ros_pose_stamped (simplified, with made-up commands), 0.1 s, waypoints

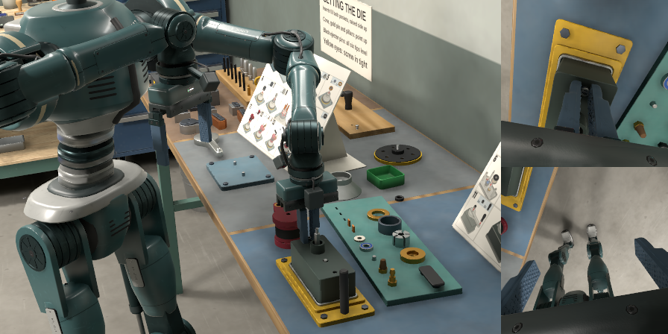R 393 -139 326, 0 0 -100, 0 -100 0, 110. L 513 67 83, 0 0 -100, 60 80 0, 10. Base. Camera 1243 -1143 832, -53 75 -39, 83 56 -6
right_pose: {position: {x: 0.3928, y: -0.1394, z: 0.3262}, orientation: {x: -1.000, y: 0.000, z: 0.001, w: 0.000}}
right_gripper: {position: 0.1100}
left_pose: {position: {x: 0.5130, y: 0.0667, z: 0.0833}, orientation: {x: 0.316, y: 0.949, z: 0.002, w: 0.002}}
left_gripper: {position: 0.0101}
base: {forward: 0.0000, left: 0.0000, turn_left: 0.000}

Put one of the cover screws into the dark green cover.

right_pose: {position: {x: 0.3923, y: -0.1395, z: 0.3264}, orientation: {x: -1.000, y: 0.000, z: 0.000, w: 0.000}}
left_pose: {position: {x: 0.5119, y: 0.0672, z: 0.0844}, orientation: {x: 0.312, y: 0.950, z: 0.000, w: -0.001}}
left_gripper: {position: 0.0194}
base: {forward: 0.0001, left: 0.0002, turn_left: 0.000}
